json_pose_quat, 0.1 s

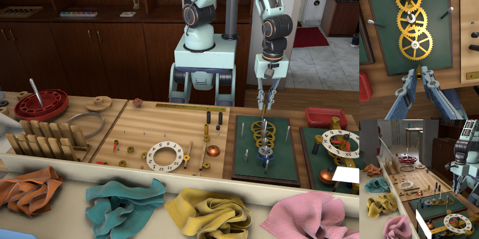R 376 291 95, -1 0 -100, 13 -99 0, 14. Base. Camera 1243 196 681, -77 -20 -61, -21 98 -6
{"arm": {"position": [0.376, 0.291, 0.095], "rotation": [0.002, 0.998, 0.067, -0.004], "gripper": 0.014}, "base": [0.000, 0.000, 0.000]}

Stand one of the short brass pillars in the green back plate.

{"arm": {"position": [0.376, 0.291, 0.073], "rotation": [0.002, 0.998, 0.067, -0.003], "gripper": 0.008}}
